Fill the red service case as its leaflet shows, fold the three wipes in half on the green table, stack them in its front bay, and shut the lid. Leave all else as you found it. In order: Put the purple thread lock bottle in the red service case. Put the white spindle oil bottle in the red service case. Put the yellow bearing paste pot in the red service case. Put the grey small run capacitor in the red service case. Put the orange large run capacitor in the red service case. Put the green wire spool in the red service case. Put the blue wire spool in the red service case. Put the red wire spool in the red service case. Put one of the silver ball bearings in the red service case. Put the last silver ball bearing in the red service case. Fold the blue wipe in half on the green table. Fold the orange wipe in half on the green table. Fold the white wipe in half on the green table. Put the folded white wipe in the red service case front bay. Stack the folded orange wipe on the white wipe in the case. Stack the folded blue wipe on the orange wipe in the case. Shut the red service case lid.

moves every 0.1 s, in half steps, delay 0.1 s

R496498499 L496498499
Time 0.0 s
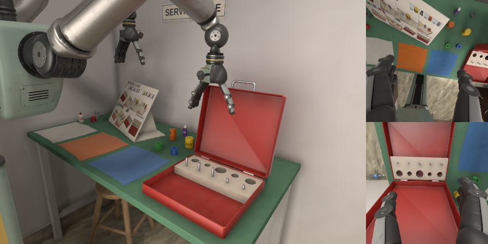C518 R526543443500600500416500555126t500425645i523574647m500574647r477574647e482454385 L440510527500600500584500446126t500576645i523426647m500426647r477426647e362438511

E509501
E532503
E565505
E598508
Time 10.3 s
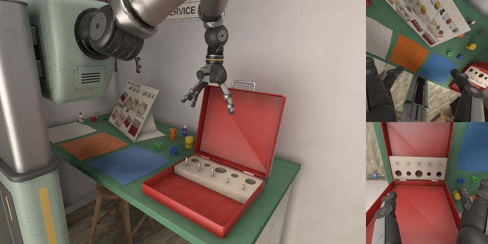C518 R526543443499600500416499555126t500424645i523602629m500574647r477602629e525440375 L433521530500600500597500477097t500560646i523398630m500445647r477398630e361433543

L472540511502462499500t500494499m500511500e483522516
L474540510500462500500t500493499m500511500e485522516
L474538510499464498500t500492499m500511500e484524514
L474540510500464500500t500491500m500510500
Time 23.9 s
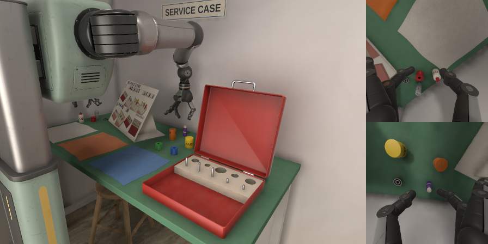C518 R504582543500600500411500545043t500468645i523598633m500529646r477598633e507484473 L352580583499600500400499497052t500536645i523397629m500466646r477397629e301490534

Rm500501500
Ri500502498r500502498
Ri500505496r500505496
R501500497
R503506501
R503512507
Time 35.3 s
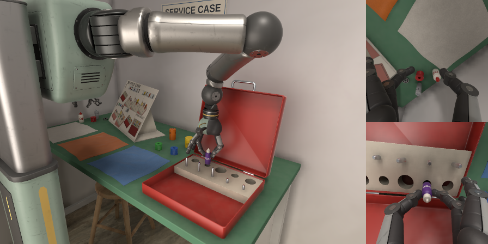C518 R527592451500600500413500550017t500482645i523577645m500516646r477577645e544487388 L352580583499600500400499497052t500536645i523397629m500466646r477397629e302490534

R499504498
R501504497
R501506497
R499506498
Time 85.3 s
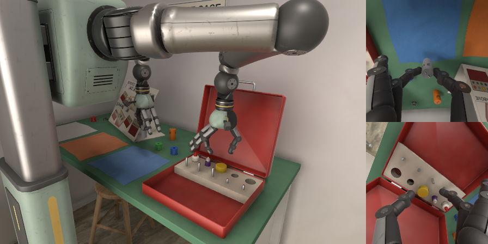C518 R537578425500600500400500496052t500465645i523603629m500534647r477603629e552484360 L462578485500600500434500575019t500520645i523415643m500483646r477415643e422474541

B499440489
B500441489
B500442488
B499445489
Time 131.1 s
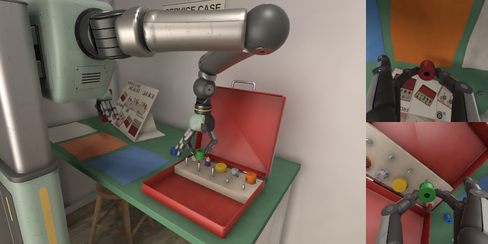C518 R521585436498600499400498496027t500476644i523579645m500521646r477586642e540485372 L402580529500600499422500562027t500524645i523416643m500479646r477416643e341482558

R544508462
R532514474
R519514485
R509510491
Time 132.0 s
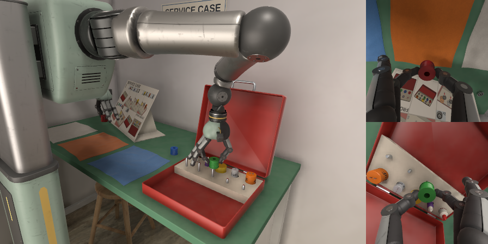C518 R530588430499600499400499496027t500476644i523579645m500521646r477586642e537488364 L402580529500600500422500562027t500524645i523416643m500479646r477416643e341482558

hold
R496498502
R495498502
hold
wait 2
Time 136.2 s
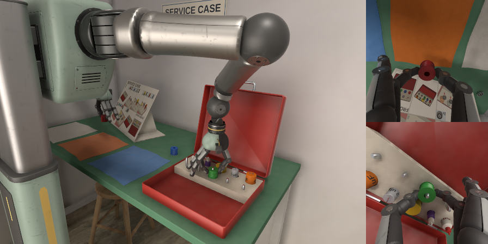C518 R529598430499600499400499496027t500477644i523579645m500521646r477587641e538490368 L402580529500600499422500562027t500524645i523416643m500479646r477416643e341482558

hold
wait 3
Rt500506499i500499500m500490497r500501499
Rt500502499m500496499r500501500
Rt500500499i500501500m500501500
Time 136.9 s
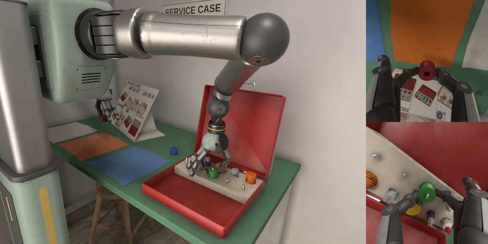C518 R529598430499600499400499496028t500476645i523578645m500521646r477586642e538490368 L402580529500600499422500562027t500524645i523416643m500479646r477416643e341482558

Rt500499500i500501500r500501499
Rm500501500
Rt500499500r500499501
Rt500497500m500502500r500498502
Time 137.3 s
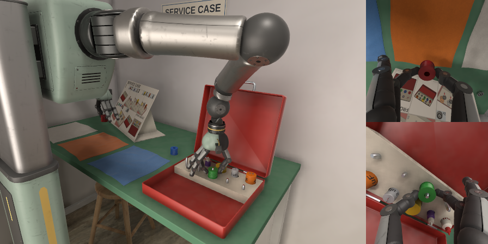C518 R529598430499600499400499496031t500475645i523579645m500523646r477587641e538490368 L402580529500600499422500562027t500524645i523416643m500479646r477416643e341482558

Rt500493500i500507497m500506500r500504497
Rt500494500i500514492r500509494
Rt500496500i500514492r500513491
Ri500512492m500502500
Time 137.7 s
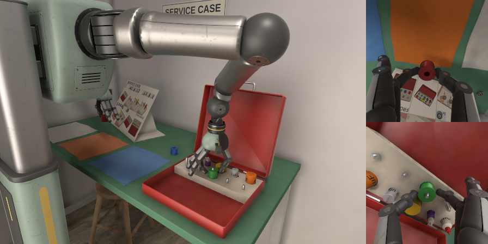C518 R529598430499600499400499496040t500470645i523585642m500528646r477589640e538490368 L402580529500600499422500562027t500524645i523416643m500479646r477416643e341482558

Ri500510492r500506495
Ri500505496
Ri500507494r500504497
hold
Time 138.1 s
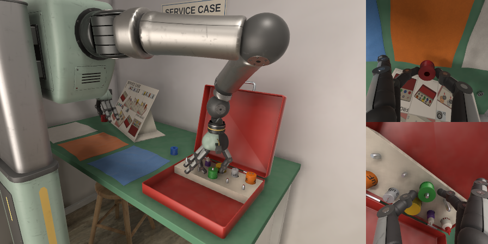C518 R529598430499600499400499496043t500469645i523597634m500530646r477598634e538490368 L402580529500600499422500562027t500524645i523416643m500479646r477416643e341482558

Ri500504496r500504496
Rr500503497
hold
R497492499
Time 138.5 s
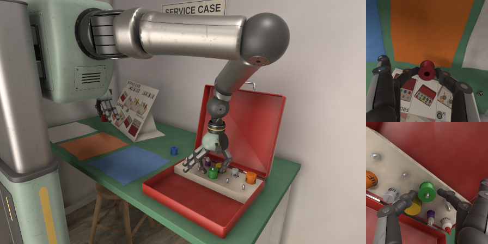C518 R529598430499600499400499496043t500469645i523602629m500530646r477602630e538490368 L402580529500600499422500562027t500524645i523416643m500479646r477416643e341482558

R497482499
R499466498
R497456499
R488458508
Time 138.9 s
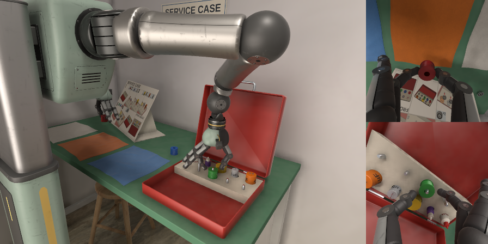C518 R529593430499600499400499496043t500469645i523603629m500530646r477602629e538489366 L402580529500600499422500562027t500524645i523416643m500479646r477416643e341482558

R473464517500502500500t500498500m500502500
R451474531t500495500m500505500
R432486544500502500500t500495500m500506500
R424492550500504500500
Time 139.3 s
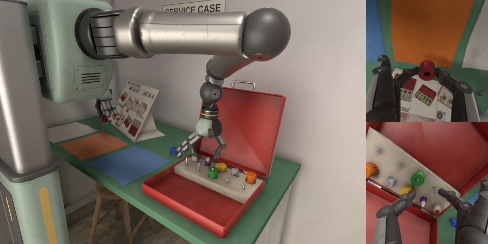C518 R520586437499600499400499497050t500465645i523603629m500533646r477602629e540487373 L402580529500600500422500562027t500524645i523416643m500479646r477416643e341482558

R419494553502504499500
R420494552502504499500m500501500
R421494554500504500500
R431498560e505496625
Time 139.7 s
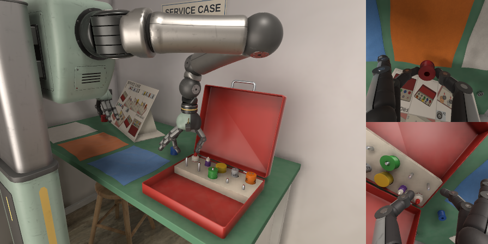C518 R503585448500600499400500500054t500464645i523603629m500535646r477602629e545487397 L402580529500600500422500562027t500524645i523416643m500479646r477416643e341482558

R440504571e497498622
R449506576e488502613 Le504494500
R453508579e480506606 Le502506499
R463510578e477510594
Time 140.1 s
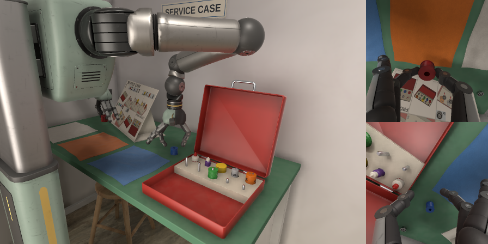C518 R492587463500600499400500501054t500464645i523603629m500535646r477602629e543486417 L402580530500600500422500562027t500524645i523416643m500479646r477416643e341481558

R477510574e477506574
R495516571503500501500
R514520564
R519518546
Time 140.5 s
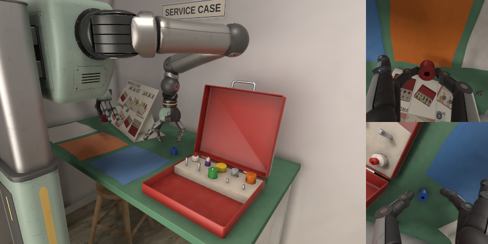C518 R489591481500600499400500501054t500464645i523603629m500535646r477602629e538489436 L402580530500600499422500562027t500524645i523416643m500479646r477416643e341482558

R514514531
R507506516
hold
hold
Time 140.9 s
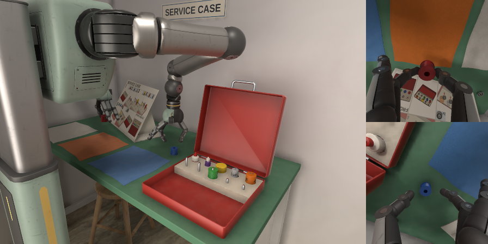C518 R491593486499600500400499501054t500464645i523603629m500535646r477602629e537490438 L402580530500600499422500562027t500524645i523416643m500479646r477416643e340482558

hold
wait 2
R501500497
R502500495
hold
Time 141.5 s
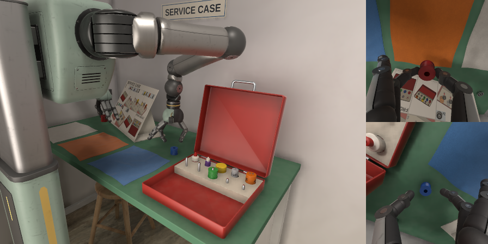C518 R491593486500600500400500501054t500464645i523603629m500535646r477602629e537490438 L402580530500600499422500562027t500524645i523416643m500479646r477416643e340482558

hold
hold
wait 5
R500504504
R501512513
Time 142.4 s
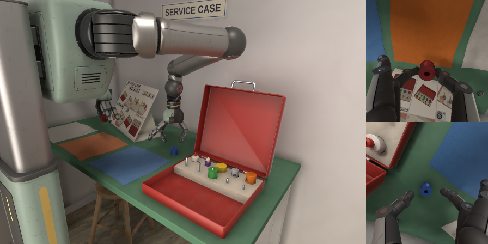C518 R492593486500600500400500501054t500464645i523603629m500535646r477602629e537490437 L402580530500600499422500562027t500524645i523416643m500479646r477416643e340482558

R505522520501500497500
R505530524
R504534518
R502534510
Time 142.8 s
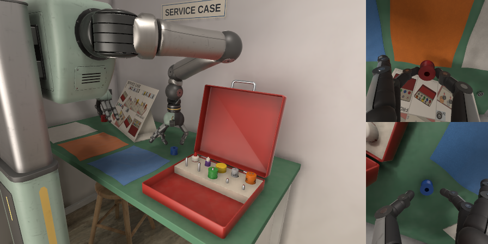C518 R492598491501600500400501501054t500464645i523603629m500535646r477602629e535493441 L402580530500600499422500562027t500524645i523416643m500479646r477416643e340482558

R502532504
R499528498
R499522498e494510507
R499514498
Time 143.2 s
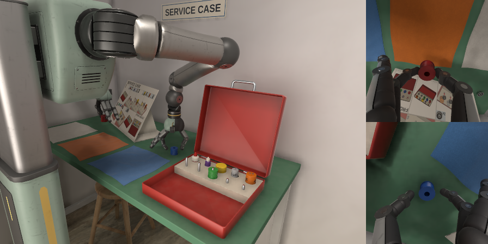C518 R493605492500600500400500501054t500464645i523603629m500535646r477602629e534498443 L402580530500600499422500562027t500524645i523416643m500479646r477416643e340482558

hold
hold
R499498498
hold
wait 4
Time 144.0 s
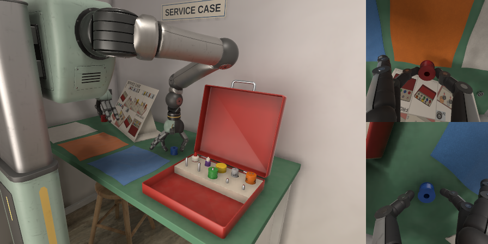C518 R492607492501600500400501501054t500464645i523603629m500535646r477602629e533498443 L402580530500600499422500562027t500524645i523416643m500479646r477416643e341482558

hold
Rt500501500m500499500
Rt500505500m500495500
Rt500508500m500492500
Rt500511500m500489500
Rt500508500m500493500
Rt500503500i500499502m500495499r500499501
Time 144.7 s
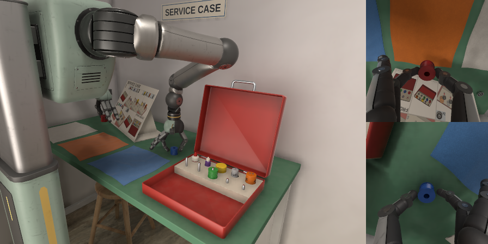C518 R492607492501600500400501501037t500472645i523603629m500527647r477602629e533498443 L402580530500600499422500562027t500524645i523416643m500479646r477416643e341482558

Ri500500501m500499500r500501500
Rt500503500m500497500
Rt500501500m500498500r500499500
Rt500505499i500498502m500493498r500498502
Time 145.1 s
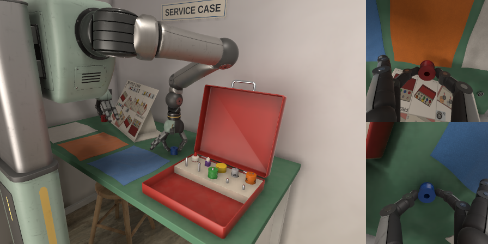C518 R492607492501600500400501501032t500474645i523602630m500523646r477603629e533498443 L402580530500600499422500562027t500524645i523416643m500479646r477416643e341482558

Rt500508498i500494505m500489497r500495504
Rm500488497r500494505
Rt500508498i500494505r500493505
Rt500508498i500494505m500488497r500494505
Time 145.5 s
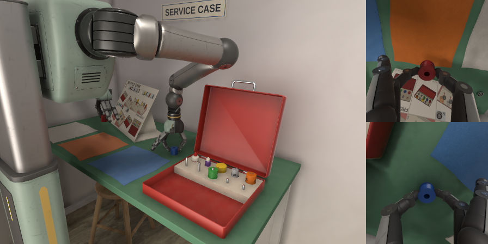C518 R492607492501600500400501501028t500476644i523597634m500521646r477596635e533498443 L402580530500600499422500562027t500524645i523416643m500479646r477416643e341482558

Ri500493505r500494504
Rt500508498r500493504
hold
Ri500496502m500488496r500495503
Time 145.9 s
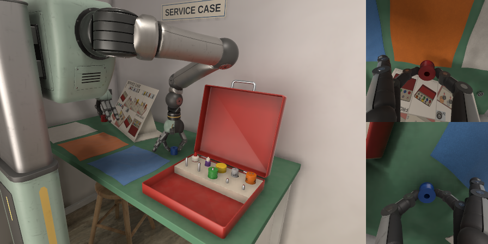C518 R492607492501600500400501501027t500476644i523589639m500521646r477587641e533498443 L402580530500600499422500562027t500524645i523416643m500479646r477416643e341482558

Ri500495503r500494503
hold
Ri500495503r500496502
Rr500496502
hold
R499492498
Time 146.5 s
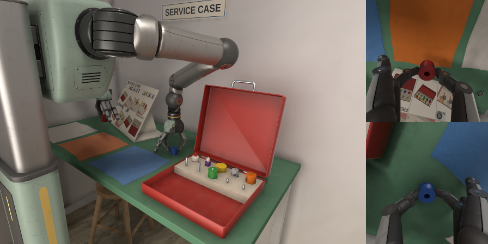C518 R492607492501600500400501501027t500476644i523583643m500521646r477580644e533498443 L402580530500600499422500562027t500524645i523416643m500479646r477416643e341482558

R498484496
R498470496
R498456496
R498450490
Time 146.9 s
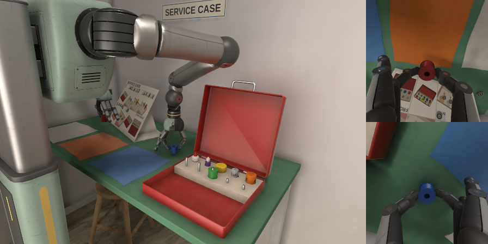C518 R492603492501600500400500501027t500476644i523582644m500521646r477578645e534497443 L402580530500600499422500562027t500524645i523416643m500479646r477416643e341482558

R493450481
R490454463
R484458446
R484460432e517474466
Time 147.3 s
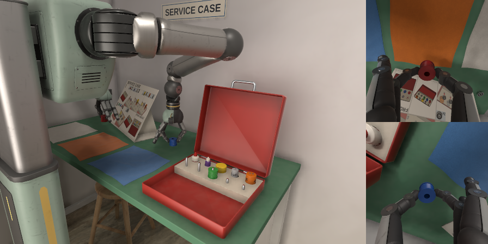C518 R491593488501600500400501501027t500476644i523582644m500521646r477578645e536491439 L402580530500600499422500562027t500524645i523416643m500479646r477416643e341482558

R489466428e516466462
R503474426498494501500e517458455
R521484425499488503500e520472434
R532490426499484503500e523486417
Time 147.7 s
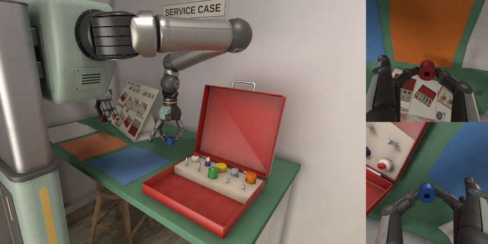C518 R489586472501600500400501499027t500476644i523582644m500521646r477578645e540484430 L402580530500600499422500562027t500524645i523416643m500479646r477416643e340482558

R541496422499482503500
R546496426499482503500
R548496432499484503500
R551498439500490500500
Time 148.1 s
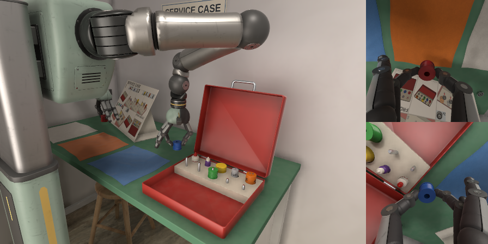C518 R499584455498600500401498485027t500476644i523582644m500521646r477578645e545482402 L402580529500600499422500562027t500524645i523416643m500479646r477416643e340482558

R555500446
R555500453
R553502458
R546508466497500499500
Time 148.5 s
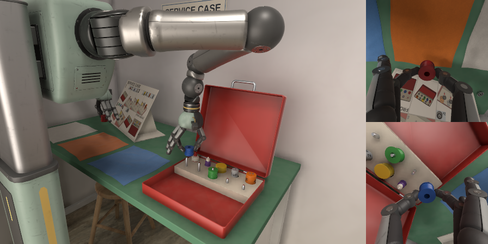C518 R511584444498600501402498482027t500476644i523582644m500521646r477578645e543485382 L402580529500600499422500562027t500524645i523416643m500479646r477416643e340482558

R532514474
R518514485
R508510494
R504504498
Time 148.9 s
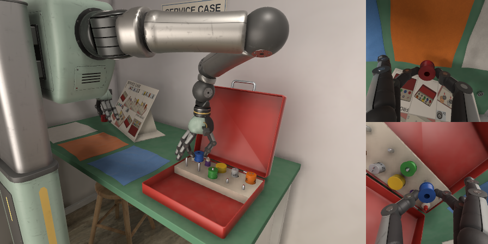C518 R517587439498600499402498481027t500476644i523582644m500521646r477578645e542486377 L402580529500600499422500562027t500524645i523416643m500479646r477416643e341482558

hold
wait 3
R497498499
R496498500
hold
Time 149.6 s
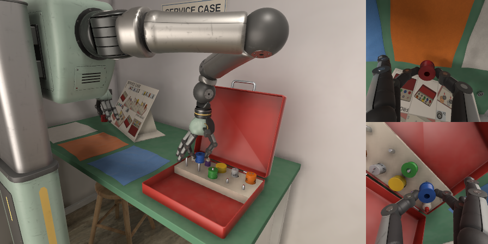C518 R518588439498600500402498482027t500476644i523582644m500521646r477578645e542486377 L402580529500600499422500562027t500524645i523416643m500479646r477416643e341482558

hold
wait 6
R500500500
R500502500
R499504498
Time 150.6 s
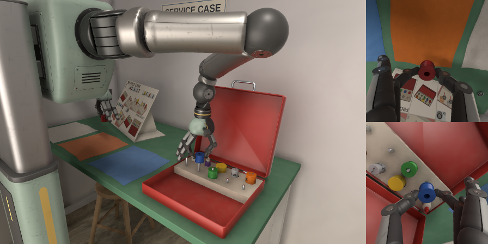C518 R518588439498600500402498482027t500476644i523582644m500521646r477578645e542486377 L402580529500600499422500562027t500524645i523416643m500479646r477416643e341482558

R499504498
R497504499
R497504499
R499504498
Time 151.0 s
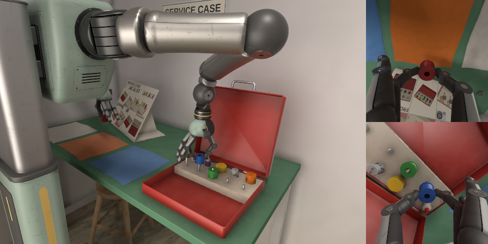C518 R518589439498600500402498482027t500476644i523582644m500521646r477578645e542487378 L402580529500600499422500562027t500524645i523416643m500479646r477416643e341482558

R499506498
R499506498
R499504498
R497502499
